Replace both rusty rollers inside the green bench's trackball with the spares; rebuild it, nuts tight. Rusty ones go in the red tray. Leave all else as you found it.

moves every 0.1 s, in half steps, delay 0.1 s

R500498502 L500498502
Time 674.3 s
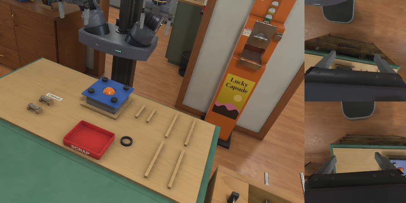C536 R426600519500600500596500473110e389530588 L518595518500600500596500473110e547522589

B502503501
B506511502
B511521504
B517531506
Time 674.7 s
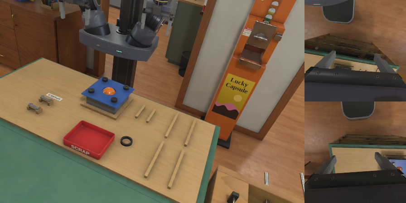C536 R428600517500600500596500473110e391530585 L520595516500600500596500473110e549522588

B522541508
B526548510
R504500500 B527552511
B529555511
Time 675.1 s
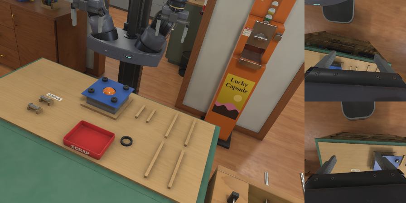C536 R447600500500600500597500476110e406530570 L539595502500600500597500476110e563522576

B530556511
B529554511
B528552511
B525546509
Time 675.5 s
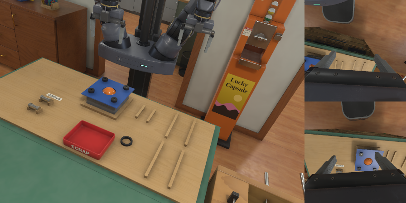C536 R471600480500600500598500479110e428530549 L564595485500600500598500479110e585522560

B521539508
B517531506
B512522504
B506510502
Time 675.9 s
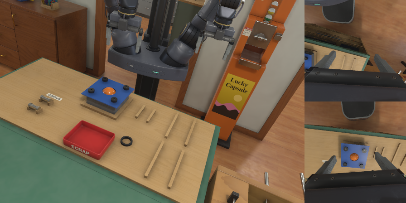C536 R488600468500600500598500481110e444530534 L580595474500600500598500482110e601522549

hold
hold
hold
hold
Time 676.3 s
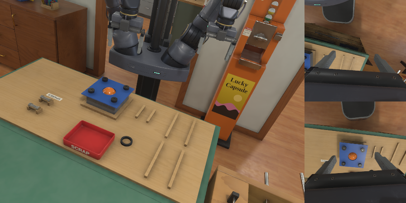C536 R488600467500600500598500482110e446530532 L581595474500600500598500482110e603522548

hold
hold
hold
R484504505500498500497 L488504499500516500500
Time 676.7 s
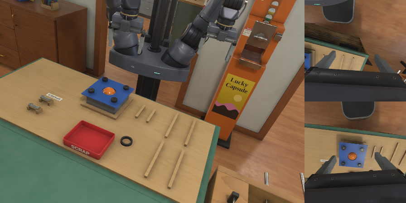C536 R489600467500600500598500482110e446530531 L581595473500600500598500482110e603522547

R462510508500496500489 L472510497500536500491
R433520511500494500500 L452518492500560500500
R409526513500492500480 L438526489500580500485
R397530515500490500500 L431530487500590500500
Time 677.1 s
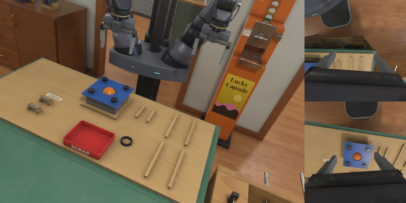C536 R478603468500600500599500485099e443529535 L574598472500600500586500450110e603522543

R391532517500488500489 L426530488500596500478
R391532519498488500500 L427530486498598502500
R393532517498490500491 L429530486498596502494
R393532517500490502500 L429532486500598500500
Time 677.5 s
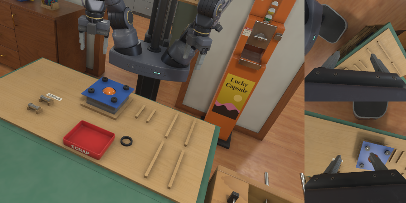C536 R455611471501600500600499494074e438529544 L558605468500600500531500405082e600522532

R391532517500488502492 L427532486500598500493
R397532515500488500500 L429530486500596502500
R403530517500490500496 L429530486500596502493
R427522512500494502500e478512503 L429532484498598500500
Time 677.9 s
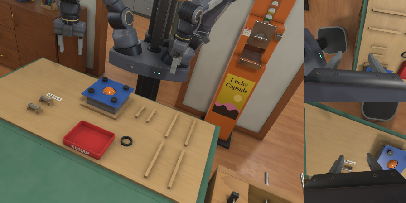C536 R431618475501600500600499502060e433530548 L542612465500600501458501409069e594525518

R454512508500496502500 L429532486498598500494
R480504505 L431530487500596502500
L431530487500596502493
L429532486500598502500
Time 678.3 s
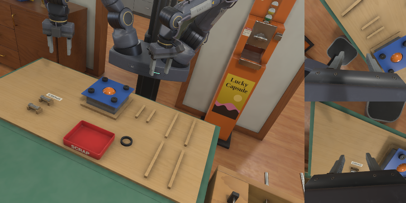C536 R422621476500600500600500505060e430532548 L525620461500600500408500462056e587530504

L429530486500596500494
L429530486500598500500
L431530487498596502493
L433530487498594502500
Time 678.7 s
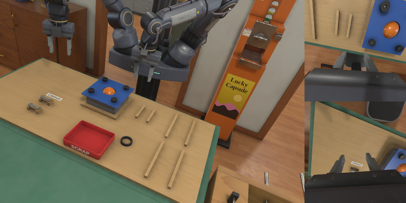C536 R422621476500600500600500505060e430532548 L509627458501600500406501535043e577539490

L437526487500586502500
L450522490500568502500
L470514495500544500500
R502498502 L486504499498522500500
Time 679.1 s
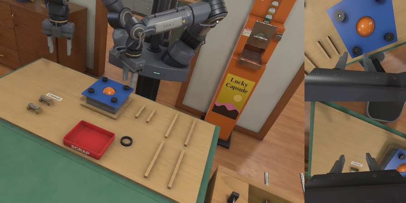C536 R422621476500600500600500505060e430532548 L497632455500600500440500580042e568550481

L498500502500506500497
L504498500500500502497
L504500500500500502497
L502500502500500500497
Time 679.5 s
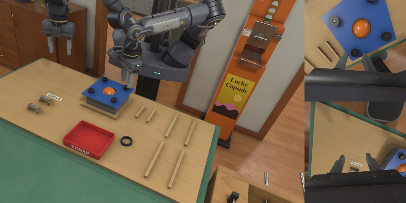C536 R422621476500600500600500505060e430532548 L495633455500600500445500584042e566551480

L502498502
hold
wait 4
R504496502 L504498502
hold
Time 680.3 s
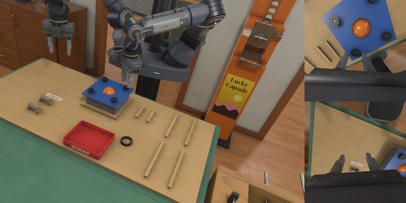C536 R422621476500600500600500505060e430532548 L495633455500600500445500584039e566551480

hold
L502498502
hold
L502500502
L502508502
L502518502
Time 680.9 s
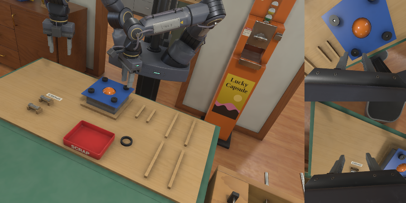C536 R422621476500600500600500505060e430532548 L496633455500600500445500584039e566551480

L502522500
L504522500
L504516502
L502510502498500502500
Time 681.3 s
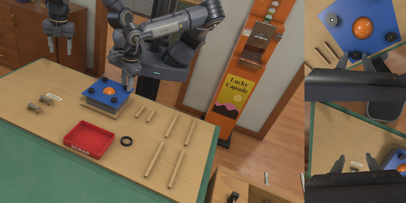C536 R422621476500600500600500505060e430532548 L496638455500600500445500584039e566553479

hold
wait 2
L502498502500500500461
hold
hold
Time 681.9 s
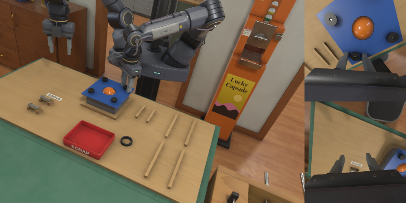C536 R422621476500600500600500505060e430532548 L496639455500600500445500584039e566553479

hold
hold
hold
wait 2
L502498502500450500500
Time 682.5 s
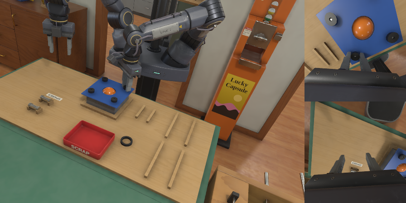C536 R422621476500600500600500505060e430532548 L496639455500600500445500584024e566553479

L502498502500400500500
L502498502500384500500
L502498502500384500500
L502498502500384500500
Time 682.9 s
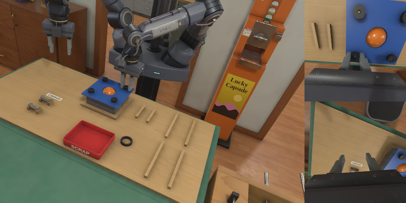C536 R422621476500600500600500505060e430532548 L496639455500600500404500529024e563549482

L502498502500382502500
L502498502500382502500
L502498502500384500500
L502498502500384500500
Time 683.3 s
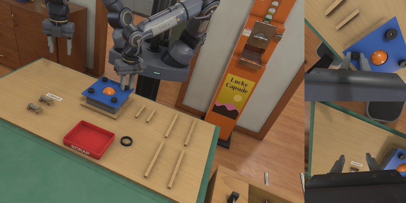C536 R422621476500600500600500505060e430532548 L496639455500600500418500443024e559545486

L502498502500384500500
L502498502500384500500
L502498502500386500500
L502498502500386500500
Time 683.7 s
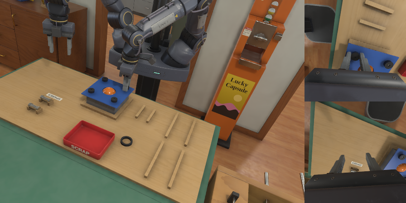C536 R422621476500600500600500505060e430532548 L496639455500600500492500400024e554541491

L502498502500384500500
L502498502500382500500
L502498502500384500500
L502498502500386500500
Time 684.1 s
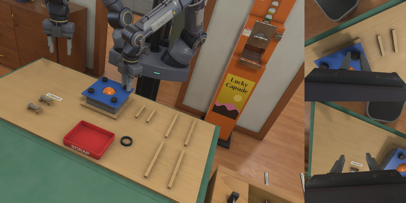C536 R422621476500600500600500505060e430532548 L496639455500600500572500431024e548539497

L502498502500382500500
L502498502500382500500
L502498502500382500500
L502498502500386500500
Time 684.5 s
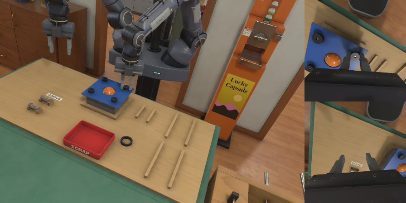C536 R422621476500600500600500505060e430532548 L496639455500600500599500512024e542537503

L502498500500384500500
L502498500500382500500
L502498500500384500500
L502498502500382500500
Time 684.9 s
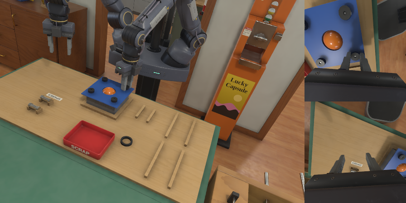C536 R422621476500600500600500505060e430532548 L496639455500600500554500584024e535537508

L502498502500382500500
L502498502500382500500
L502498502500380500500
L502500502500382500500
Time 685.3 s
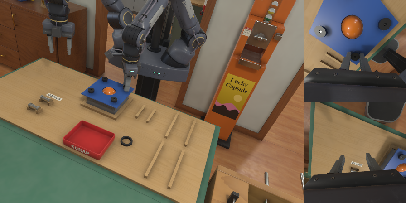C536 R422621476500600500600500505060e430532548 L496638455499600500467500594024e528539515

L502500502500394498510
L502498500500434500509e471518517
L502500500500476500500
hold
